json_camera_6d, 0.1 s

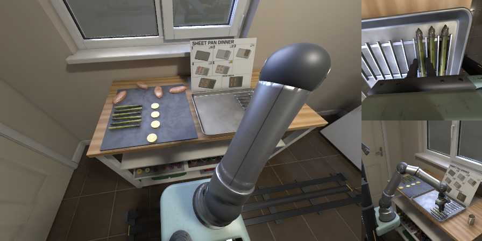R 437 -50 673, 0 63 77, 14 77 -63, 20. Base. Head -8 51. Camera 518, 0 -63 -77
{"arm": {"position": [0.437, -0.050, 0.673], "rotation": [0.990, -0.110, 0.089, 0.142, 0.766, -0.628], "gripper": 0.020}, "base": [0.000, 0.000, 0.000], "head": [-0.147, 0.885]}

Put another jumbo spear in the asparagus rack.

{"arm": {"position": [0.434, -0.067, 0.652], "rotation": [0.990, -0.110, 0.089, 0.142, 0.766, -0.627], "gripper": 0.020}, "base": [0.000, 0.000, 0.000], "head": [-0.146, 0.885]}
